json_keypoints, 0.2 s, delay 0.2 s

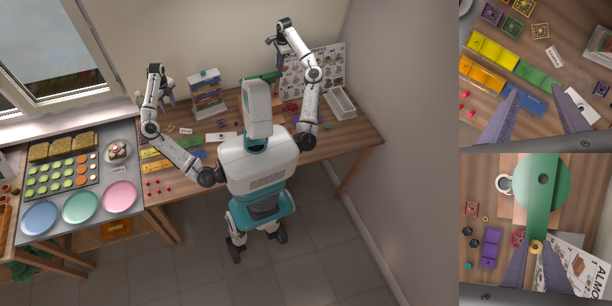R 557 -368 333, 0 0 -100, 99 -13 0, 22. L 538 293 308, 0 0 -100, 56 -83 0, 53. Base. Camera -533 294 1391, 52 -15 -84, -36 -93 -5
{"right": {"points": [557.6, -368.2, 453.4, 536.8, -365.3, 333.4, 578.2, -370.7, 333.4]}, "left": {"points": [538.3, 292.9, 427.7, 558.9, 263.1, 307.6, 518.0, 323.2, 307.7]}, "base": [0.0, 0.0, 0.000]}

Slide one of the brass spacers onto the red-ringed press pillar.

{"right": {"points": [557.5, -368.6, 444.6, 539.6, -365.9, 324.6, 575.2, -370.6, 324.6]}, "left": {"points": [538.2, 292.8, 427.8, 558.8, 263.0, 307.8, 517.9, 323.2, 307.9]}, "base": [-0.1, 0.0, 0.000]}
